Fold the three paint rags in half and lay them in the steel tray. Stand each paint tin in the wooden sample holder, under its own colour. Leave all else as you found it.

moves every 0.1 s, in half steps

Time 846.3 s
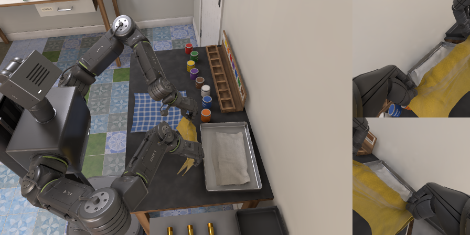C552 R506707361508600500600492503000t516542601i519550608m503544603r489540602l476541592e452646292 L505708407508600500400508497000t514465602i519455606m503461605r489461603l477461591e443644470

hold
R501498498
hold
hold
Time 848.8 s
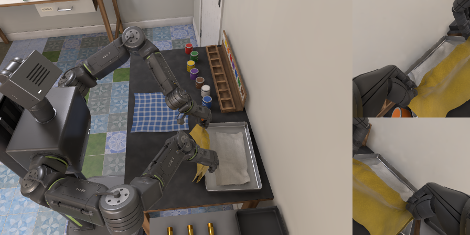C552 R521723362508600500600492502000t516542601i519550608m503544603r489540602l476541592e458655298 L520723407508600501400508498000t514465602i519455606m503460605r489461603l477461591e451652465

R553524502 L554524500499500502500
R554522500e519524531 L554522500e524524468
R552524499500500500500 L554522500499500502500
R552524499499500502500 L553524502
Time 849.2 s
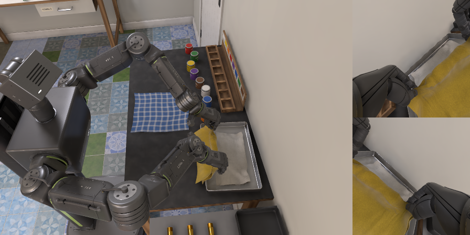C552 R530727362507600500600493502000t516542601i519550608m503544603r489540602l476541592e461659302 L530726407507600500400507498000t514465602i519455606m503460605r489461603l477461591e455656460

R551526500 L552526503
R550526502 L551528500500500500500
R550528502500500500500 L551528500
R551528500 L550528499500500500500
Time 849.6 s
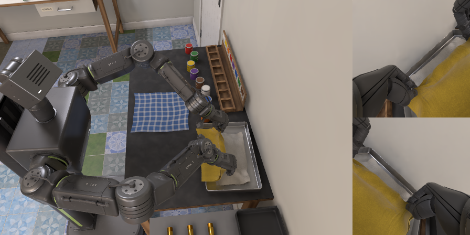C552 R539731362506600500600494502000t516542601i519551608m503544603r489540602l476541592e464664307 L538731407506600500400506498000t514465602i519455606m503460605r489461603l477461591e458662455

R551528500502500501500 L548528501500500500500
R550528499 L550530502500500503500
R550530502500500503500 L550530502
R551530500 L551528500
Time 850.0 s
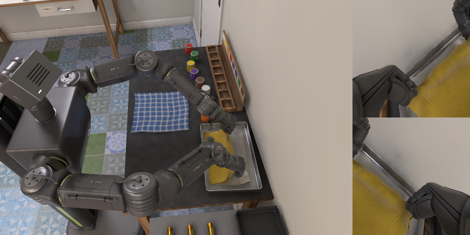C552 R548736362504600500600496502000t516542601i519551608m503544603r489540602l476541592e466671313 L547736408504600500400504498000t514465602i519455606m503460605r489461603l477461591e461669449

R548528501 L548526501500500500500
R546526501 L547526500
R540522502 L541522500
R533520501 L533520501
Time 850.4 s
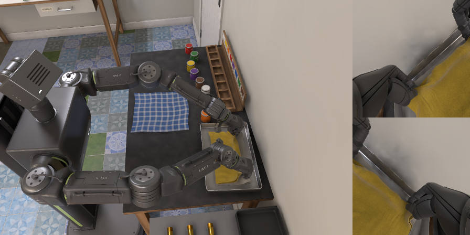C552 R556741362503600500600497502000t516542601i519551608m503544603r489540602l476541592e467679323 L555741408503600500400503499000t514465602i519455606m503460605r489461603l477461591e463677440

R523516501 L523516501
R514512499 L514510501
L507506501
hold
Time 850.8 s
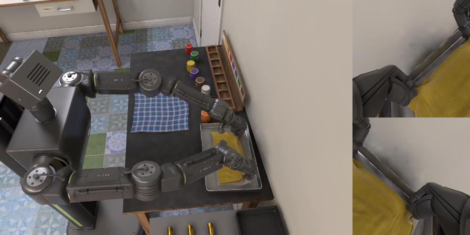C552 R559743362504600500600496502000t516542601i519551608m503544603r489540602l476541592e467684329 L558743408504600500400504499000t514465602i519455606m503460605r489461603l477461591e464682434

R497498500
hold
hold
hold
hold
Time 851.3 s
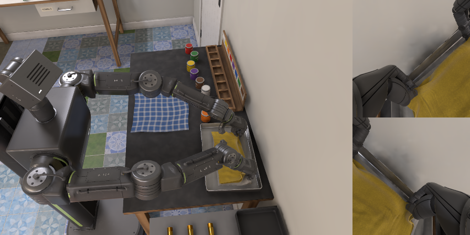C552 R559743362504600500600496502000t516542601i519551608m503544603r489540602l476541592e467684330 L558743408504600500400504498000t514465602i519455606m503460605r489461603l477461591e464683434

hold
R491496498 L490496500
hold
hold
hold
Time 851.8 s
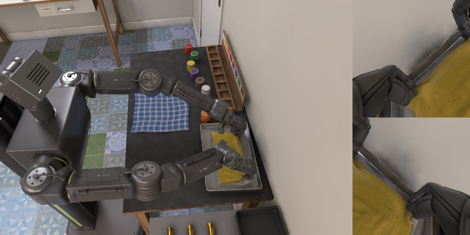C552 R559743362504600500600496502000t516542601i519551608m503544603r489540602l476541592e467683329 L558743408504600500400504499000t514465602i519455606m503460605r489461603l477461591e464682435

R494498498
hold
hold
Rt502526483i497471487m500496498r500502501l499502501 Lt503471484i496525487m501509495r500497500l498497501
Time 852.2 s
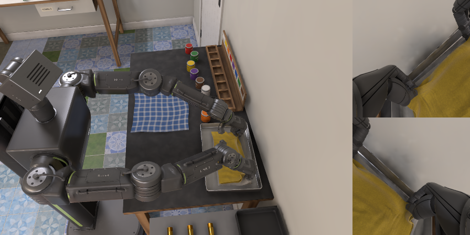C552 R559743362504600500600496502000t516542601i519551608m503544603r489540602l476541592e467683329 L558743408504600500400504498000t514465602i519455606m503460605r489461603l477461591e464682435

Rt498503498i499492497m500511502r499512502l496513503 Lt500493498i499504498m500490501r498485503l495486503
Rt496470505i499519500m500530503r499533502l497529501 Lt498524504i500476501m500472502r499465502l496469502
Rt496455504i499529498m500534502r499534500l500534498 Lt498537503i500467500m500464501r498462499l500464498
Rt498454502i499531498m500526500r501529498 Lt499540501i499468499m500471499r502473497l503475496
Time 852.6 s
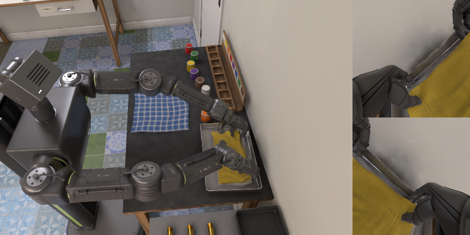C552 R559743362504600500600496502034t513520606i518565608m503568607r488567605l473567594e467683329 L558743408504600500400504498032t513482606i519437608m503437607r487432605l472433594e464682435

Rt500475498i500518497m500514498l502513496 Lt500522498i499481497m500483498l502488496
Rt500492499i500506499m500505499r501507498l503507497 Lt500508499m500491498r502495499l503493497
hold
Rt500501500
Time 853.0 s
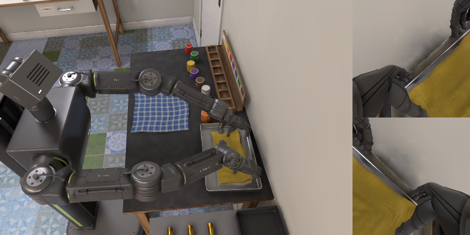C552 R559743362504600500600496502072t513497605i518582606m503581605r489582602l477582589e467683329 L558743408504600500400504498073t513503605i518418605m503418605r489418602l477417589e464682435

Rm500501500
hold
Rm501502500
hold
R496496499
L496496499
R496494499 L496494499
R494492501 L494490501
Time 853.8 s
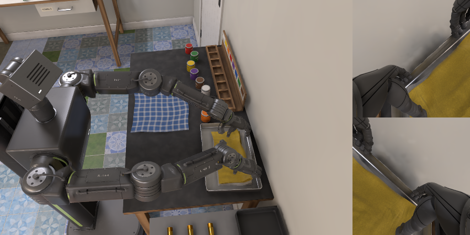C552 R559742362504600500600496502072t513497605i518582606m504582606r489582602l477582589e467683329 L558742408504600500400504498073t513503605i518418605m503418605r489418602l477417589e464682435

R493488499m500502499 L494488501
R493484499 L492484501
R491480498m499500500 L492480501
R490476500 L490474500
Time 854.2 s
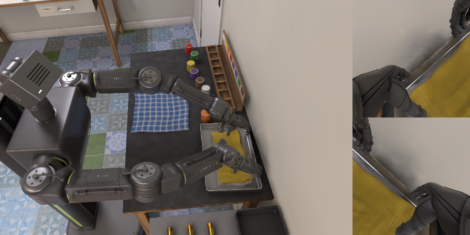C552 R558740362504600500600496502073t513497605i518582606m503583605r489582602l477582589e467682327 L557740408504600500400504498073t513503605i518418605m503418605r489418602l477417589e464680436

R487468500m500499501 L487468500
R483460499m500499500 L484462500
R478454498e501460480 L480454499e496460520
R476450498 L474450500e497454523
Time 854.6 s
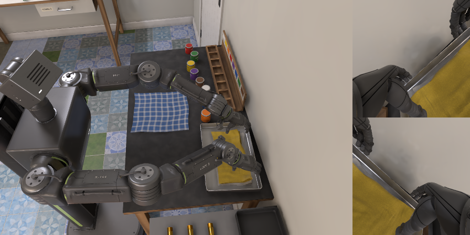C552 R556734362504600500600496502072t513497605i518582606m503582605r489582602l477582589e467677323 L555734407504600500400504499073t513503605i518418605m503418605r489418602l477417589e463676440

R468448498 L469448500e493450528
R463450498 L463450501
R458456497 L459454500
R459464500 L457462499
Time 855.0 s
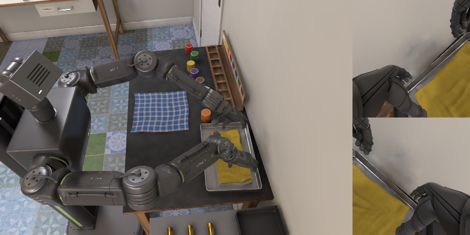C552 R551726362504600500600496502072t513497605i518582606m503582605r489582602l477582589e466668317 L550726408504600500400504498073t513503605i518418605m503418605r489418602l477417589e462667445

R463472498 L462472500
R472480500 L472482500
R482490500 L482490500
hold
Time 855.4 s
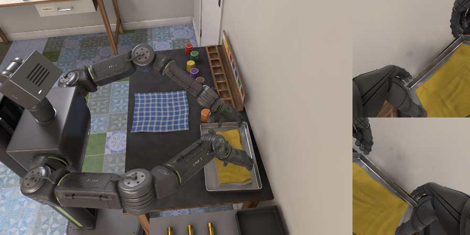C552 R547724362504600500600496502072t513497605i518582606m503582605r489582602l477582589e465664313 L546724407504600500400504498073t513503605i518418605m503418605r489418602l477417589e460662450

hold
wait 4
R500498500 L500500500
hold
hold
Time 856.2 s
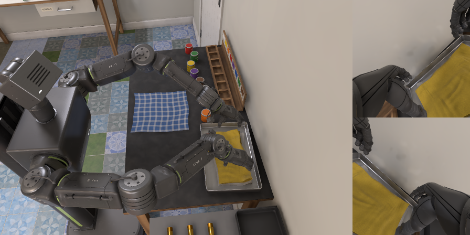C552 R547724362504600500600496502072t513497605i518582606m503582605r489582602l477582589e465664313 L546724408504600500400504498073t513503605i518418605m503418605r489418602l477417589e460662450

L498498499
hold
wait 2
R485498506t500501500i500501500m500499500l500499500 L487498507t500499500i500502500m500501500l500501500
R473496514t500506501i500498500m500498500 L472496516t500494501i499505501m500502500
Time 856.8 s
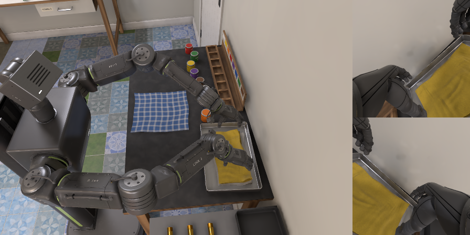C552 R546724362504600500600496502072t513498605i518583606m503581605r489582602l477581589e465664313 L546724408504600500400504498071t513503605i518419605m503418605r489418602l477418589e460662450

R453494526t500501500i500499500m500499500l500501500 L452494528t500499500i500502500m500501500
R436492538t500504500i500499500m500499500l500501500e495474496 L434492539i500499500l500501501e472470560
R420492548499500502500t500498499m500501500l500498501e493468499 L417492551499500502500e462466575
R408494556500500503500l500499501e493468505 L407492561e452466585
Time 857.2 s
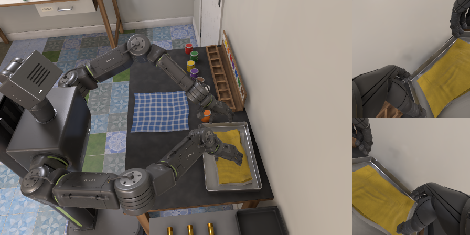C552 R538723367504600500600496502067t513501605i518581606m503581605r489582602l477582589e464660311 L537723413504600500400504498070t513502605i518420605m503419605r489418602l477419589e455658459

R401494561t500497500e494470511 L400496566500500503500l500499500e445480592
R400496566 L399496570e439502600
R400496568 L399498573
R403498571 L402498575
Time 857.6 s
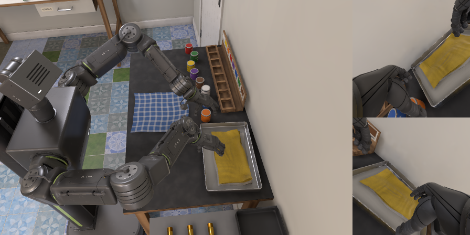C552 R521722379504600500600496502071t513498605i518581606m503581605r489582602l477580590e463655313 L520722425504600500400504498070t513502605i518419605m503419605r489418602l477419589e445656476

R404498574 L404498577500500503500
R408500575 L406500578e414530590
R408502578 L407502582
R411504580e500490567 L410506584
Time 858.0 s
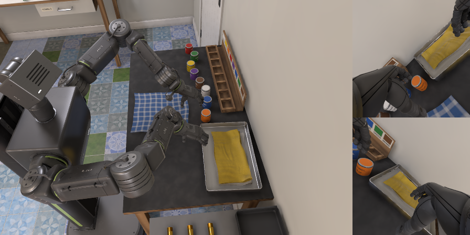C552 R508722390503600500600497502071t513498605i518581606m503581605r489582602l477580590e463653320 L507722437503600500400503498070t513502605i518419605m503419605r489418602l477419589e432659490

R413508581e499494574 L414508587
R415512583500500503500e498498578 L414512587500500503500e390556562
R416516584e498512578 L416516587
R419520584e503538575 L418520588
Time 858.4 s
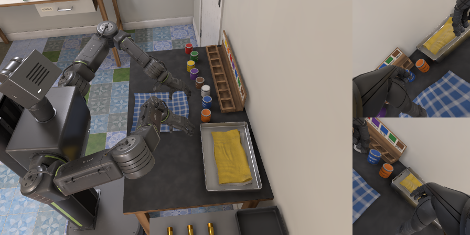C552 R492725405502600500600498502071t513498605i518581606m503581605r489582602l477580590e462652332 L491724453503600500400503498070t513502605i518419605m503419605r489418602l477419589e414668502

R420524585e507562570 L420524589
R422528583e503568575 L421528588
R423536582e491550583 L423536585
R426544579e481534590 L426544581
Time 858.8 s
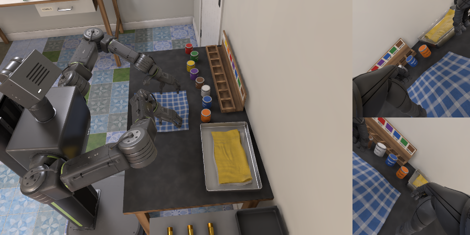C552 R482729418502600500600498502071t513498605i518581606m503581605r489582602l477580590e463661345 L480729465502600500400502498070t513502605i518419605m503419605r489418602l477419589e393678507

R435556571500498500500 L435558571
R446568557 L446570557e426528496
R460574540 L460574540e454510496
R474570525e490558538 L473570527e480500496
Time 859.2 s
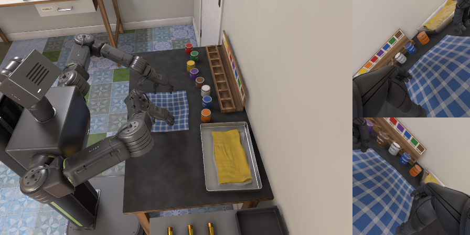C552 R472741428502600499600498503071t513498605i518581606m503581605r489582602l477580590e459668357 L471741476502600500400502499070t513502605i518419605m503419605r489418602l477419589e379684507

R483556515e494552523 L482556516e490494500
R488542508 L488542508
L492524504
R494512501
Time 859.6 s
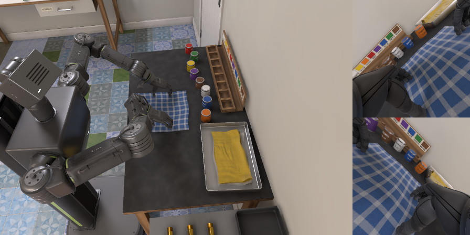C552 R470747430502600500600498503071t513498605i518581606m503581605r489582602l477580590e459674360 L469747478502600500400502498070t513502605i518419605m503419605r489418602l477419589e378684507

hold
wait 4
R500498497 L500498497
R501498496 L501498496
hold
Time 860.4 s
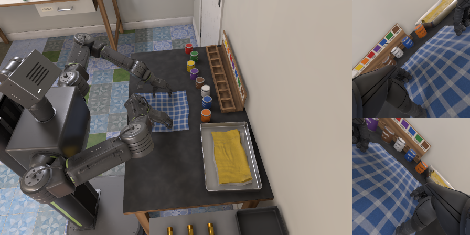C552 R470748430502600500600498503071t513498605i518581606m503581605r489582602l477580590e459675360 L469748478502600500400502498070t513502605i518419605m503419605r489418602l477419589e378683507

hold
hold
hold
R498502499 L498500499
R498504499 L498504499
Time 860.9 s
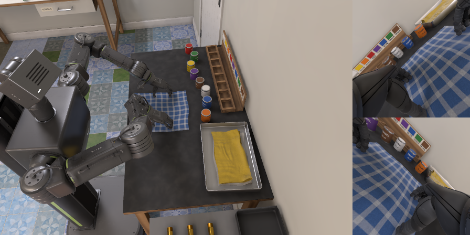C552 R470748430502600500600498503071t513498605i518581606m503581605r489582602l477580590e459675360 L469748478502600500400502498070t513502605i518419605m503419605r489418602l477419589e379683507

R498508499 L498508499
R497508497 L498508499
R497508497 L498510499
hold
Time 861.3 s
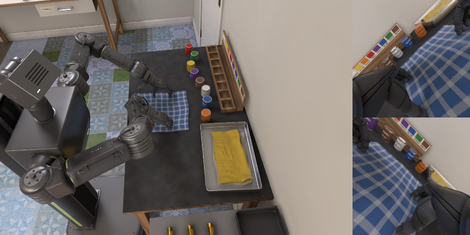C552 R470748430502600500600498503070t513498605i518581606m503581605r489582602l477580590e459675360 L469748478502600500400502498071t512503605i518419605m503419605r489418602l477419589e379683507

L498508499
Rm500499500
L497506500
Lt501499500m500500501
R498506499
Rt500499499
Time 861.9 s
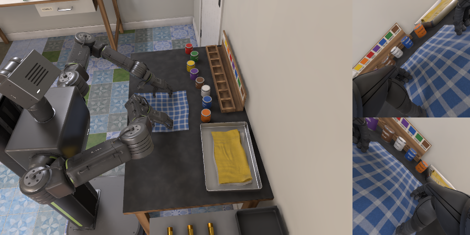C552 R470748430501600500600499503070t513498605i518581606m503581605r489582602l477580590e459676360 L469748478502600500400502498071t512503604i518419605m503419605r489418602l477419589e379683507

Lt502499500
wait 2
Rm500499501
Rt500508501i500497500m500494501r500495500l500495502 Lt501493500i500506500m500505500r500504500l500505502
R498506499
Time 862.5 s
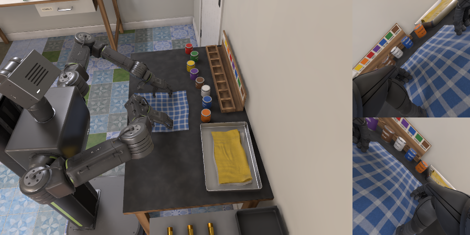C552 R470748430502600500600498503070t513498604i518581606m503581605r489581602l477579590e459676360 L469748478502600500400502499070t512503604i518420605m503419605r489419602l477420590e379683507

Ri500497500m500495500r500495500l500495502 Li500506500r500504500l500505502
Ri500497500r500495500l500495501 L498506499t500497500i500506500r500504500l500505501
Ri500497500m501500500r500495500l500495500 Li500506500m500505500r500504500l500505500
Rt500504500m500501500r500495500 Li500505500r500504500
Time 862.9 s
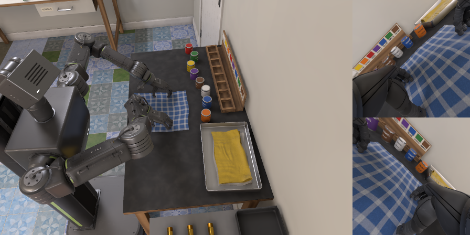C552 R470748430502600500600498503067t512499604i518577606m503580605r489574602l477571592e459676360 L469748478502600500400502499065t512502604i518429605m503420605r490425602l478428592e379683507

R500508497t500503500i500497499r500495500l500497499 Li500505500m500505500r500504500l499503500
Rr500495500l500495500 Li500505500m500505500r500504500l499505500
Ri500496500r500495500l500495500 Li500505500m500505500r500505500
Ri500494500r500495500l500494500 L498508499i500505500m500505500r500505500l500504500
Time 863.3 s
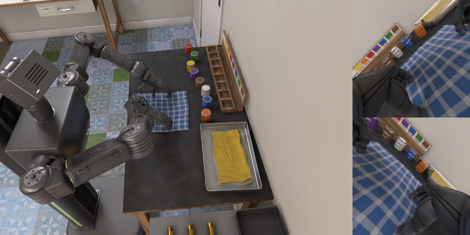C552 R470748430501600500600499503065t512499604i518573605m503580605r489568602l477566592e459676360 L469748478502600500400502498062t512502604i518432605m503423605r490429602l477434592e379683507

R501506498i500494500r500495500l500495500 Li500505500m500505500r500505500l500505500
Rr500495500l500495500 Lm500505501r500505500l500505500
Ri500494500r500495500l500495500 Lm500505501r500505500l500505500
R501508498r500495500l500495500 L498506499i500505500m500505500r500505500l500505500
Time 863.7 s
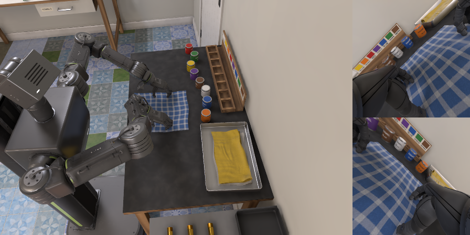C552 R470748430502600500600498503063t512499604i518569605m503580605r489562602l477560592e459676360 L469748478502600500400502498060t512502604i518434605m503426605r490436602l477439592e379683507

Ri500495500r500495500l500495500 Li500505500r500506500l500505500
Ri500495500r500495500l500495500 L498508499i500505500r500506500l500505500
Rr500495500l500495500 Lt501498501i500506500m500505500r500506500l500506500
R501506498r500495500l500495500 Lm500505500r500506500l500506500
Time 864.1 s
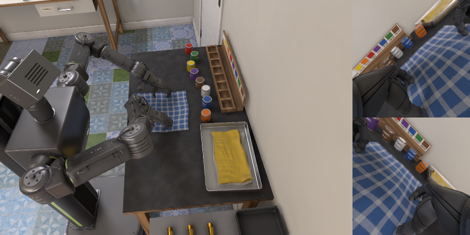C552 R470748430502600500600498503062t512499604i517568605m503580605r489556602l477555592e459676360 L469748478503600500400503498057t512502604i518435606m503429605r490442602l476445592e379683507

Rr500495500l500495500 Li500502499m500505500r500506500l500506500
Ri500495500r500495500l500495500 Lt501498500m500505500r500506500l500506500
R500508497r500495500l500495500 Lt501499500m500505500r500506500l500506500
Rt501512501m500497500r500516500l499514501 L496506499m500502500r500506500l501506500
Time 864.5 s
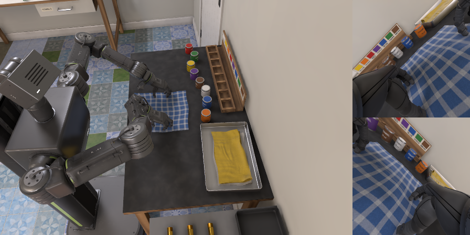C552 R470748430502600500600498503062t512499604i517567605m503580605r489550602l476548592e459676360 L470748478502600500400502498056t512503604i518438605m503431605r490450603l476453592e380683507

Rt502530498i500487498m500492500r500518500l500522500 Lt501481501i500508499m500505499r500490500l500488500
R500506497t503546491i500478495m500487499 L496508499t502464497i499516496m500510498l501483500
Rt504549488i499476494m500487499r500505500l502509499 L497508500t504451490i499521493m501514497
Rt505545483i499480494m500485498r500495500l501496499 Lt505452488i500517494m501512497r500498499l501496499
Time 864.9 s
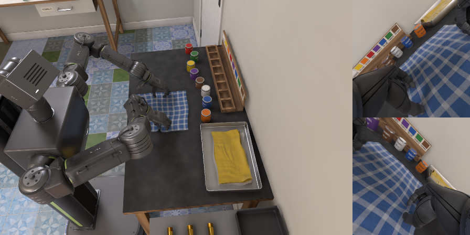C552 R469748430502600500600498503012t514534600i517548601m503569604r489567602l477569592e459676360 L468748478501600500400501498031t511490605i517452601m503440603r490441603l477440592e379683507

Rt503522488i499484495m500483497r500489500l500489500 L507508501t505455483i500516495m500514497r500506500l500506499
R501506498i500483494r500487500l500487500 L503502500t499510503i501486506m499497503r500503500l500501500
Rt504521488i501480492m501488498r500489500l500489500 L498504499m500499504r500505500l500504500
R500508497t504522487i502478491m501494499r500491500l500492500 Lm500499503r500506500l500505500
